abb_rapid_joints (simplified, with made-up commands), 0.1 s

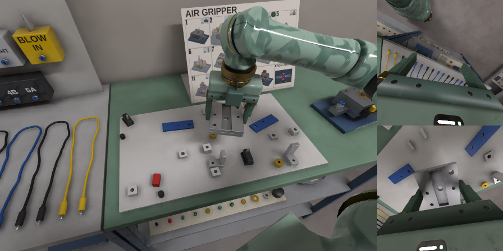R joints 78 65 -62 125 131 -126 -42, 407 -287 968, 1 1 -100, -59 -81 -2, 84. L joints 37 146 -23 131 162 -85 32, 268 410 1123, 0 0 -100, 0 100 0, 110. Torso joints 286. Base. Head -29 49. Camera 156 -38 1318, 58 -32 -75, -48 -88 0
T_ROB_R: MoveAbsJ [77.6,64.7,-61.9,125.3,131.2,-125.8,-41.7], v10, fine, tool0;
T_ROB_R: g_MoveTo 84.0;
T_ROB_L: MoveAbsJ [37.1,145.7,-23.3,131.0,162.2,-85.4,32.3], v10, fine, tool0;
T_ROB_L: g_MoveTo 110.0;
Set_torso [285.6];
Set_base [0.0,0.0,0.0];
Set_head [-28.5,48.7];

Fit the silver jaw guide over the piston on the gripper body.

T_ROB_R: MoveAbsJ [76.1,74.7,-59.4,125.3,132.2,-123.4,-44.7], v400, fine, tool0;
T_ROB_R: g_MoveTo 73.8;
T_ROB_L: MoveAbsJ [37.1,145.8,-23.3,131.0,162.1,-85.4,32.3], v10, fine, tool0;
Set_base [0.1,0.2,0.0];
